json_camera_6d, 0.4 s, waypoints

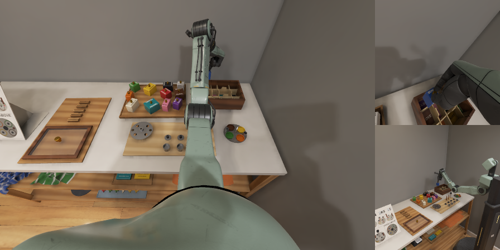R 121 -323 817, -11 50 86, 81 -46 37, 0, tips 19 42 148, 22 68 150, 8 52 78, -13 45 75. Base. Head 20 52. Camera 624, 0 -62 -78
{"arm": {"position": [0.121, -0.323, 0.817], "rotation": [-0.582, -0.731, 0.357, 0.806, -0.459, 0.373], "gripper": 0.000, "thumb": [0.019, 0.042, 0.148], "index": [0.022, 0.068, 0.150], "middle": [0.008, 0.052, 0.078], "ring": [-0.013, 0.045, 0.075]}, "base": [0.000, 0.000, 0.000], "head": [0.357, 0.899]}

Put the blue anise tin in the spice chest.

{"arm": {"position": [0.174, -0.314, 0.842], "rotation": [-0.477, -0.784, 0.398, 0.875, -0.381, 0.298], "gripper": 0.000, "thumb": [0.022, 0.059, 0.143], "index": [0.025, 0.051, 0.144], "middle": [0.008, 0.052, 0.078], "ring": [-0.014, 0.045, 0.075]}, "base": [0.000, 0.000, 0.000], "head": [0.355, 0.899]}
